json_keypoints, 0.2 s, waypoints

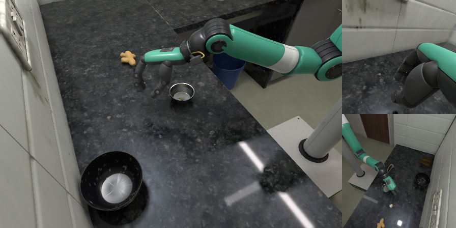R 723 -254 100, 43 6 -90, 59 -77 23, 26, tips 21 35 154, 29 81 154, 6 81 155. Camera 874 255 615, -26 -58 -77, -90 44 -2
{"arm": {"points": [670.9, -260.7, 208.0, 709.3, -236.0, 94.7, 736.4, -271.6, 105.5], "thumb": [21.1, 34.7, 153.5], "index": [29.5, 81.1, 154.4], "middle": [5.7, 81.1, 154.7]}}

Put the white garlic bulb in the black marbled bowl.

{"arm": {"points": [650.8, -308.7, 199.7, 691.3, -281.0, 87.8, 714.5, -319.9, 96.0], "thumb": [21.3, 34.2, 153.7]}}
